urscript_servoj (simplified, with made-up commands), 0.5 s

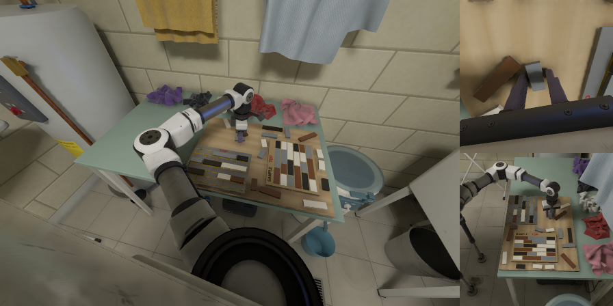R joints -61 90 88 90 90 92 43, 777 148 810, 0 0 -100, -96 -29 0, 32. Torso joints 533. Base. Camera 244 24 1321, 62 20 -76, 31 -95 0
servoj([-1.0568, 1.5790, 1.5286, 1.5779, 1.5629, 1.6138, 0.7550])
rq_move(180)
set_torso([0.533])
set_base([0.000, 0.000, 0.0000])

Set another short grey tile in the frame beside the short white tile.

servoj([-1.0562, 1.5786, 1.5289, 1.5769, 1.5636, 1.6128, 0.7553])
rq_move(255)
set_base([0.000, 0.000, -0.0004])
